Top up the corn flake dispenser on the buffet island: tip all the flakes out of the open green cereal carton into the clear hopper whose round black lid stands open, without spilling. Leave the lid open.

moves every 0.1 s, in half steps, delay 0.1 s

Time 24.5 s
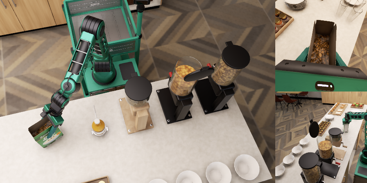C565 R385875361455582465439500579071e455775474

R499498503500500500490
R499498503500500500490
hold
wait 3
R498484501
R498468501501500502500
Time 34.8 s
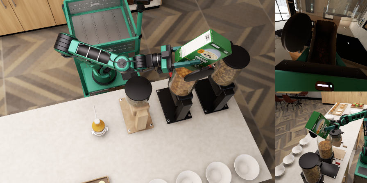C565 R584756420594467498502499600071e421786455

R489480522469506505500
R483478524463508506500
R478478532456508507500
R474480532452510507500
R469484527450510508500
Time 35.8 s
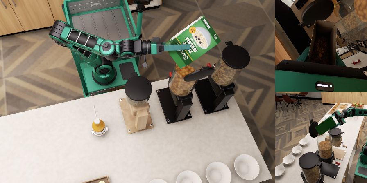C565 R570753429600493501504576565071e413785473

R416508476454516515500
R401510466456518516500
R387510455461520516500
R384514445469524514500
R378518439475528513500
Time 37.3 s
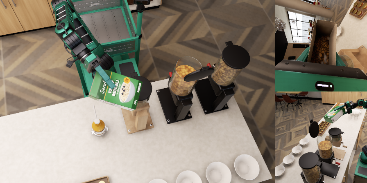C565 R481779381561536430477593527071e407792525

R380562443508534516500
R388562452509532518500
R385568456511532521500
R387572460512528523500
R388572466513526525500
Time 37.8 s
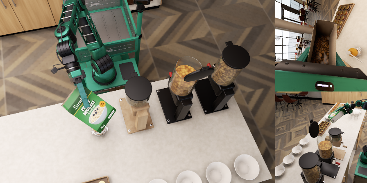C565 R450798367529553420469584545071e423786527

R389576472514524527500
R391582476516520528500
R392588482520516530500
R399590487522514534500
R403592491525510535500
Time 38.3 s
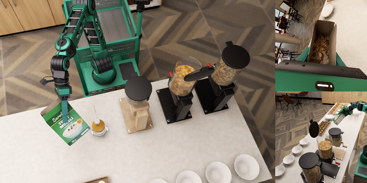C565 R420822360496571429456563565071e439778516

R403598496529506534500
R407598503530502536500
R412600507532500535500
R420598510534498534500
R431594511532494531500
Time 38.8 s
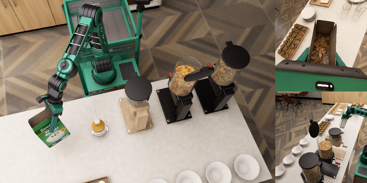C565 R394850359468582453443523579071e451774494

R452580511523494522500
R467570510515498515500
R485556506506500508500
R496546505504500503500
R502528504500500500500
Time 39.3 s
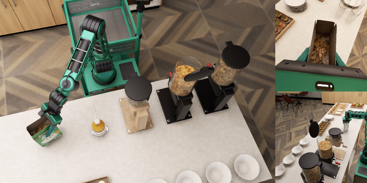C565 R384871361456583465438500579071e455775476

R504516503
R502502504
hold
hold
hold
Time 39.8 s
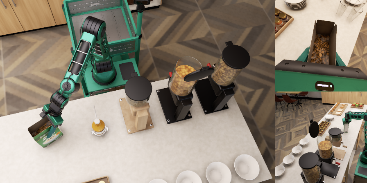C565 R385875361456583465438500579071e456775474

R499500503499500503538
hold
hold
hold
R502498504
hold
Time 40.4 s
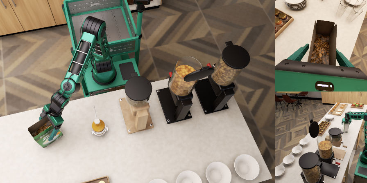C565 R384875361455582465438500579109e456775474

R505486506500500500519
R514466513
R525442523
R536422531
R539410536
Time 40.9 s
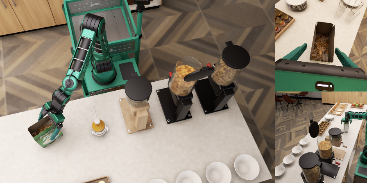C565 R388868363455582465438500579128e455774480

R541408535
R541410535
R540410533
R539416532
R529434526
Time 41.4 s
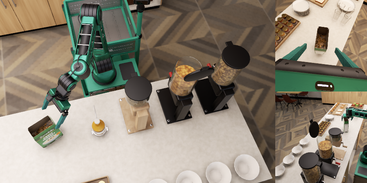C565 R399844372455582464438500579128e450774497

R518456518
R509482509
R502494504
hold
hold
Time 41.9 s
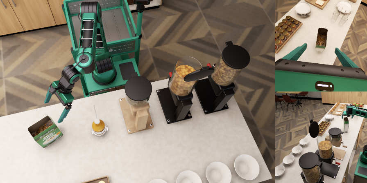C565 R404834375455582465438500579128e450775499

hold
hold
hold
hold
hold
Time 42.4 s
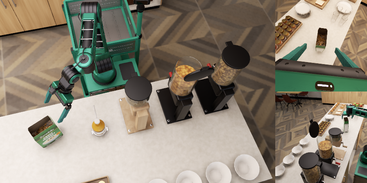C565 R403834375455582465438500579128e450775499

hold
hold
hold
hold
hold
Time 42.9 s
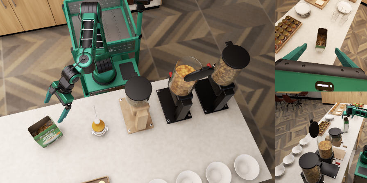C565 R403834375455582465438500579128e450775499

done
